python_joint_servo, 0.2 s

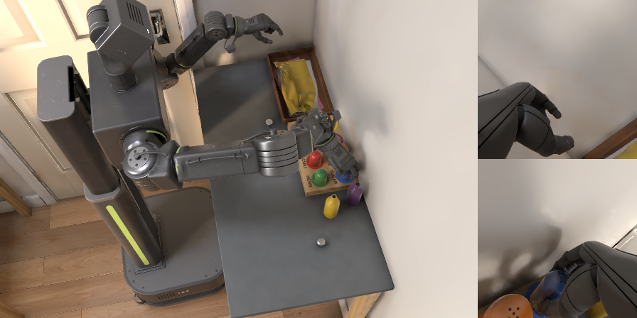R joints 105 18 -136 88 65 -73 147, 613 -188 68, 25 0 -97, 43 -90 11, 33, tips 12 12 104, 19 57 105, 5 59 105, -8 36 47, -18 35 43. L joints 5 23 8 138 19 -67 11, 508 267 197, 62 -2 -79, -79 3 -62, 17, tips 12 -19 105, 13 -61 106, 5 -36 62, -8 -34 55, -18 -33 50. Torso joints 686. Base. Camera 216 -834 1311, 6 52 -85, 97 -22 -6
right.servo_j([1.834, 0.310, -2.380, 1.530, 1.141, -1.272, 2.569])
right.gripper.move(0.033)
right.move_thumb(0.012, 0.012, 0.104)
right.move_index(0.019, 0.057, 0.105)
right.move_middle(0.005, 0.059, 0.105)
right.move_ring(-0.008, 0.036, 0.047)
right.move_little(-0.018, 0.035, 0.043)
left.servo_j([0.080, 0.399, 0.144, 2.401, 0.330, -1.162, 0.189])
left.gripper.move(0.017)
left.move_thumb(0.012, -0.019, 0.105)
left.move_index(0.013, -0.061, 0.106)
left.move_middle(0.005, -0.036, 0.062)
left.move_ring(-0.008, -0.034, 0.055)
left.move_little(-0.018, -0.033, 0.050)
torso.move(0.686)
base.move(0.000, 0.000, 0.000)

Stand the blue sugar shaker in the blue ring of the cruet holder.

right.move_thumb(0.013, 0.011, 0.104)
right.move_index(0.019, 0.058, 0.105)
left.move_index(0.012, -0.062, 0.106)
left.move_little(-0.018, -0.033, 0.049)
